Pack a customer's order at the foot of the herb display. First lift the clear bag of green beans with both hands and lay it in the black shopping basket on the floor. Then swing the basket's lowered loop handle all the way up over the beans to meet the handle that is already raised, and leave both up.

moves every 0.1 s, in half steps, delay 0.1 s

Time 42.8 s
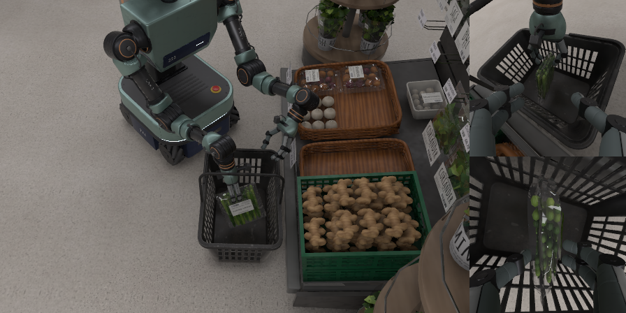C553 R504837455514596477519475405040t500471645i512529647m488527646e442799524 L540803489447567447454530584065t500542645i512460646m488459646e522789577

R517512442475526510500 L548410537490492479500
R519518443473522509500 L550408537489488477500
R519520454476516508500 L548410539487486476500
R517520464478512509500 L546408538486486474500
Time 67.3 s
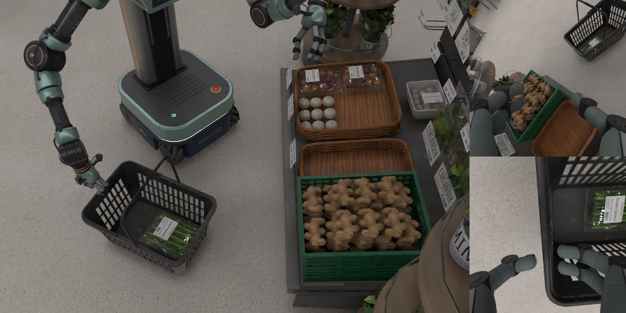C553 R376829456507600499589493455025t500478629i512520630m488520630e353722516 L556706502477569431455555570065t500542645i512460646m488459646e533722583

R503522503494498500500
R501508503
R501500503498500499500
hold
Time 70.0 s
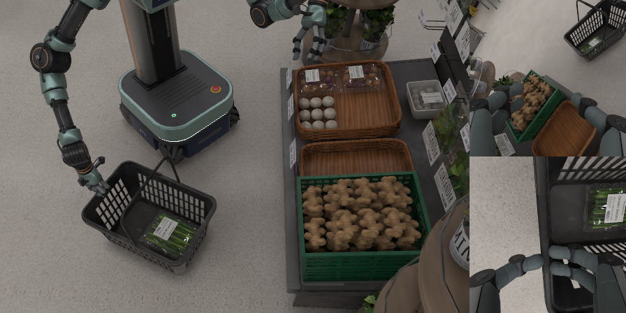C553 R376831457509600496589490455005t500487629i512509630m488509629e352721517 L556706502477569431455555570065t500542645i512460646m488459646e533722583

R503468497i500496499m500498499
R506456496501500496500t500505498m500497499
R510450495503498497500
R517444494506498496500t500506497i500496498 L499498502
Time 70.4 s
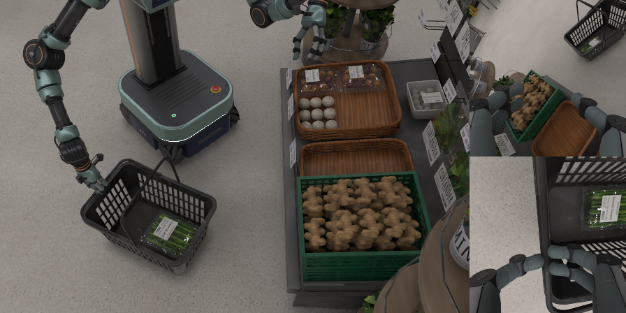C553 R377824456510599497589489455004t500487629i512508630m488508630e347715515 L556706502477569431455555570065t500542645i512460646m488459646e533722583

R522442491508500496500
R526442488508500496500
R528444487506498496500t500506497i500498499m500497499
R531450486505498493500
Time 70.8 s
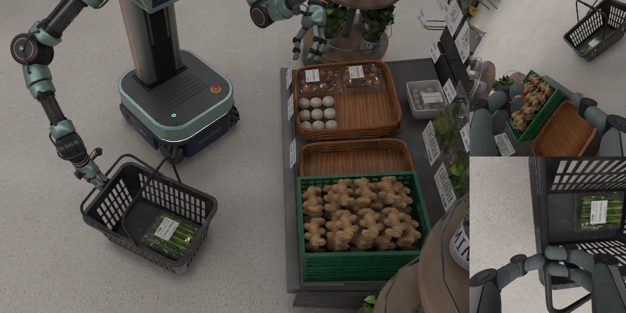C553 R381813454512599502589490455001t500488629i512505629m488507629e344707509 L556706502477569431455555570065t500542645i512460646m488459646e533722583

R533454484503500491500t500504498i500500501m500499500
R535456485503500491500m500500501
R535458485503498491500t500502499
R535464485501498485500t500501500i500500499m500499500
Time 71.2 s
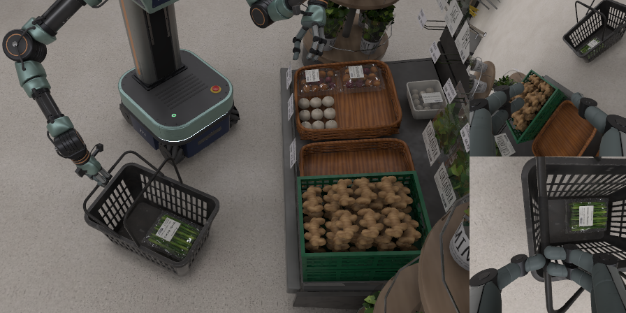C553 R386805452517599504589487456000t500488629i512504629m488506629e343702506 L556706502477569431455555570065t500542645i512460646m488459646e533722583

R536472483498498482500t500499500m500501500
R536476483498500482500t500498500i500502499m500502499
R536476483498500482500t500499501i500501500m500501500
R534478483495500483500t500499501i500502500m500502500
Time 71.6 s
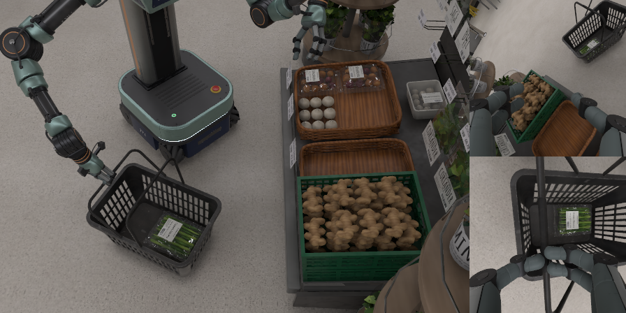C553 R394798448528596505587477457002t500487629i512505628m488507629e343698502 L556706502477569431455555570065t500542645i512460646m488459646e533722583

R534478483492500487500t500496501i500504500m500504500
R536480483490500488500t500490502i500512501m500510501
R536482483490502488500t500494501i500508501m500506501
R534482483489502490500t500489502i500511502m500510501
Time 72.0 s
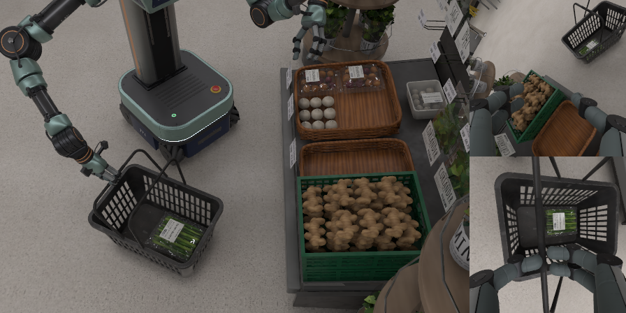C553 R400795445535593500585468458010t500483628i512509628m488511629e343697501 L556706502477569431455555570065t500542645i512460646m488459646e533722583

R534484483489502490500t500492502i500506501m500505501
R533486484489502490500t500487504i500508501m500508501
R535486485489504490500t500491504i500504501m500504501
R535490485488504491500t500489505i500506500m500506500
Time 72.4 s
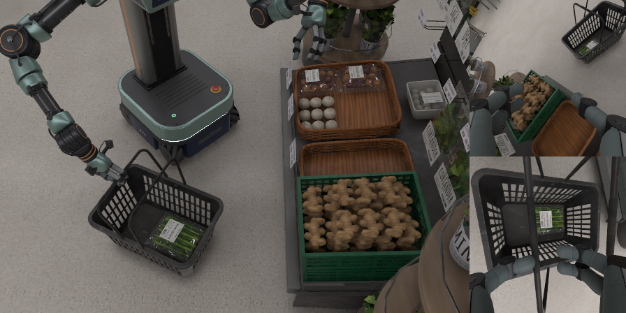C553 R407790441542590492581459459030t500474627i512520630m488521630e343695500 L556706502477569431455555570065t500542645i512460646m488459646e533722583

R535492485488504491500m500504500
R533496484489504490500t500489505i500505500m500505500
R533498484489504490500t500489505i500504500m500504500
R531500484488502491500t500489505i500504500m500504500
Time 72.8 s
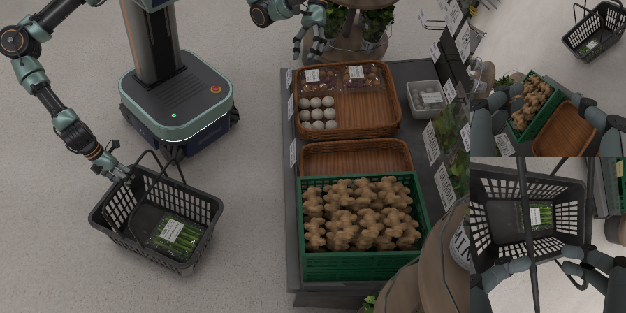C553 R413787438546588485579452460037t500471626i512525630m488525631e344696500 L556706502477569431455555570065t500542645i512460646m488459646e533722583

R531500486490502492500i500504500m500503500
R529502485492504493500
R529496485492504493500t500503500m500502500
R528494489493502495500t500507499 L501496504
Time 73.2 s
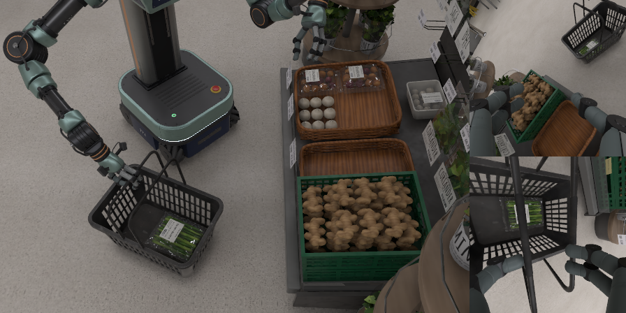C553 R420787435549584479576446462051t500461631i512529630m488529631e346703503 L556707501477569432455555570065t500542645i512460646m488459646e533722583

R526496488493502495500i500501500
R523496489m500501500
R517498494496502499500
hold
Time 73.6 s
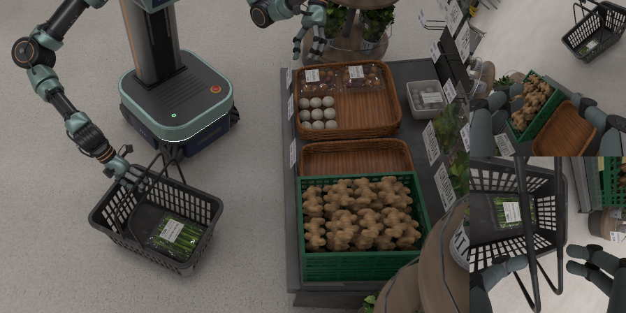C553 R425787432551582474573443463046t500467630i512530630m488530631e349709504 L556706502477569431455555570065t500542645i512460646m488459646e533722583

hold
hold
R506500500504500508500i500501500m500501500
R513502498509500516500
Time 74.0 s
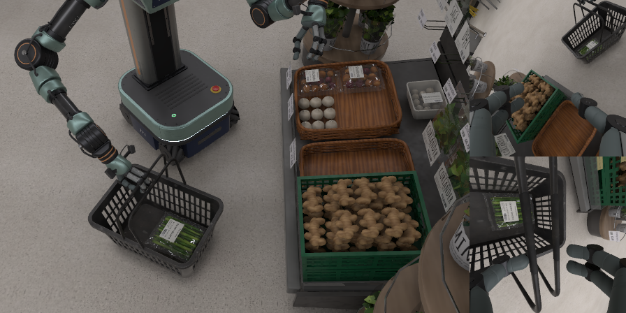C553 R426787431551582474573443463046t500468630i512531630m488531631e350711505 L556706502477569431455555570065t500542645i512460646m488459646e533722583

R517504495513500524500t500499500
R517506495516500531500
R516508497517500536500
R513508500517500536500
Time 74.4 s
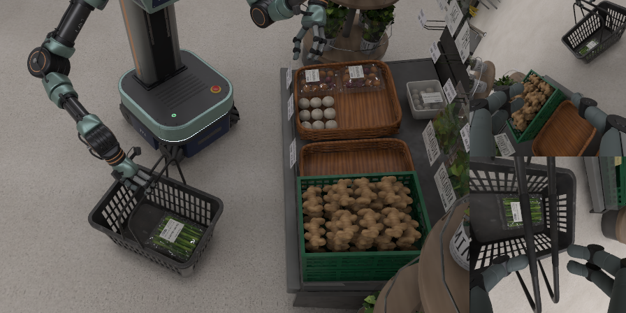C553 R429789431538591481581458459047t500467630i512531630m488531631e359719503 L557706502477569431455555570065t500542645i512460646m488459646e533722583

R510508502517500534500 L499498502
R508506503517500534500
R505506504515498529500
R502504505511498523500
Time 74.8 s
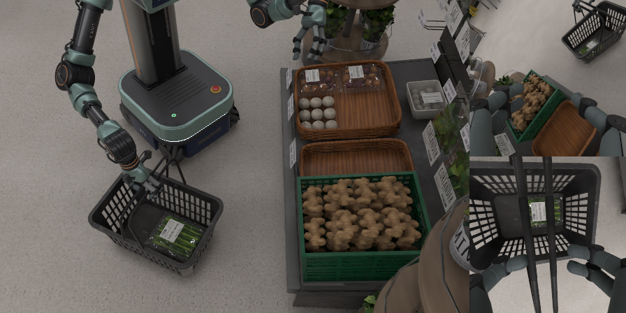C553 R431791431512599494589487456047t500467630i512531630m488532631e380729500 L557706502477569431455555570065t500542645i512460646m488459646e533722583

R501502504505500515500
R499498502
hold
R500496500500500500500t500504500i500496500m500496500
